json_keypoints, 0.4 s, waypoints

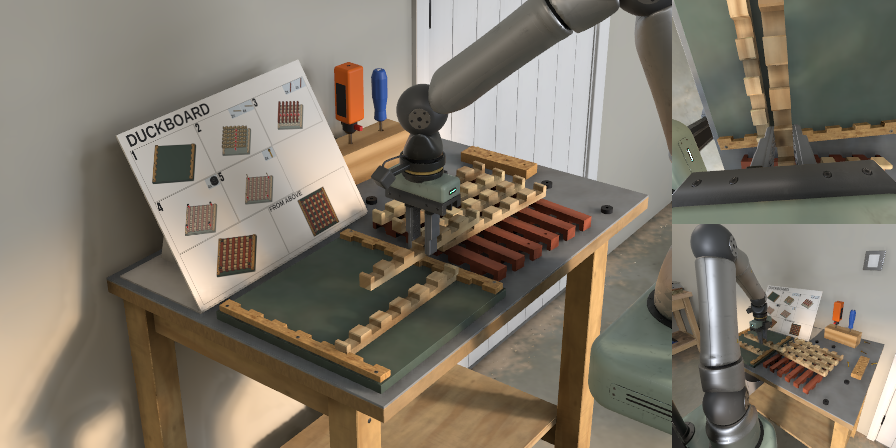R 411 224 77, 0 0 -100, 100 -3 0, 21. Base. Camera -463 1446 897, 58 -67 -46, -77 -64 -4
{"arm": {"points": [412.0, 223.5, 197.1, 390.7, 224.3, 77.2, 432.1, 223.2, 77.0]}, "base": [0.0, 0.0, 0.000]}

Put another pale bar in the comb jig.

{"arm": {"points": [421.6, 279.2, 195.8, 411.0, 279.6, 75.9, 431.4, 279.5, 75.8]}}
